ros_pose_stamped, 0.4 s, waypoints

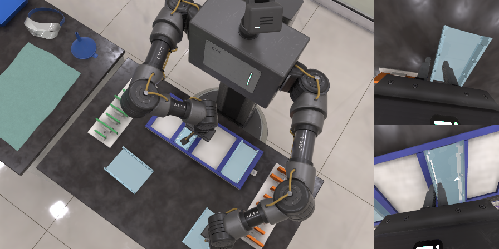R 313 -2 37, -4 -10 -99, 1 -99 10, 6. L 618 282 33, 0 0 -100, -4 -100 0, 30. Base. Camera 712 204 1454, -27 -18 -95, -57 82 1
right_pose: {position: {x: 0.3126, y: -0.0018, z: 0.0375}, orientation: {x: 0.998, y: 0.002, z: -0.021, w: 0.052}}
right_gripper: {position: 0.0063}
left_pose: {position: {x: 0.6185, y: 0.2825, z: 0.0333}, orientation: {x: -1.000, y: 0.021, z: 0.001, w: 0.002}}
left_gripper: {position: 0.0303}
base: {forward: 0.0000, left: 0.0000, turn_left: 0.000}

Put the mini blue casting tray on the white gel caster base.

right_pose: {position: {x: 0.3133, y: -0.0026, z: 0.0332}, orientation: {x: 1.000, y: 0.002, z: 0.000, w: 0.002}}
right_gripper: {position: 0.0001}
left_pose: {position: {x: 0.6183, y: 0.2818, z: 0.0188}, orientation: {x: -1.000, y: 0.021, z: 0.000, w: 0.002}}
